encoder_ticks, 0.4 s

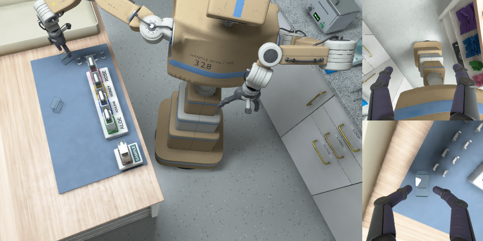R joints 63 122 -106 70 -55 27 -10, -62 -737 84, 0 0 -100, 59 80 0, 44, tips 0 -31 146, 0 30 146. L joints 138 10 -97 114 -69 43 -70, 270 85 310, 0 0 -100, 0 -100 0, 126, tips 0 75 146, 0 -74 147. Torso joints 542. Base. Camera 771 -207 1269, -40 6 -91, -6 99 10
2762,3439,838,2842,1417,2351,1938,44,0,-31,146,0,30,146,3621,2158,948,3345,1258,2539,1248,126,0,75,146,0,-74,147,542,0,0,2048

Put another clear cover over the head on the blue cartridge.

2811,3411,763,2819,1457,2342,1947,34,0,-25,146,0,25,147,3621,2158,948,3346,1258,2539,1249,126,0,75,146,0,-74,147,542,0,0,2048
